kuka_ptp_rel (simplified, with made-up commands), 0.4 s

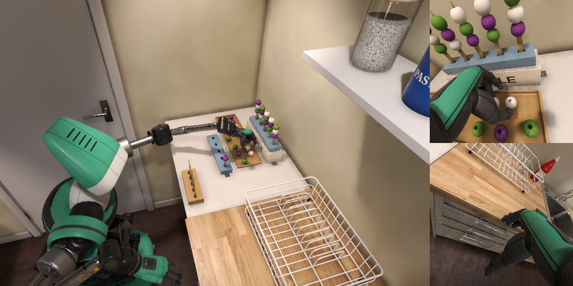R joints 79 118 -25 130 110 -74 26, 400 -356 93, 0 0 -100, 100 0 0, 96, tips 15 -12 123, 21 106 124, 4 106 125, -13 107 122, -28 104 102. L joints 107 32 -62 55 46 -69 60, 818 285 26, 29 -21 -93, -81 -58 -12, 29, tips 15 -16 124, 15 -77 126, 6 -43 74, -10 -40 66, -22 -39 59. Torso joints 101. Base. Camera 541 -723 988, 7 74 -67, 100 -9 0

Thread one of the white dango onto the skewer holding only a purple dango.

R: PTP_REL {A1 0.09, A2 0.06, A3 -0.05, A4 0.04, A5 0.05, A6 0.00, A7 -0.02}
L: PTP_REL {A1 -2.73, A2 -0.15, A3 -0.22, A4 0.73, A5 -1.48, A6 2.00, A7 1.79}
L: GRIP(18.4)
L: SET_thumb({thumb_x 0.2, thumb_y -4.2, thumb_z 0.0})
L: SET_index({index_x 0.1, index_y 6.5, index_z 0.1})
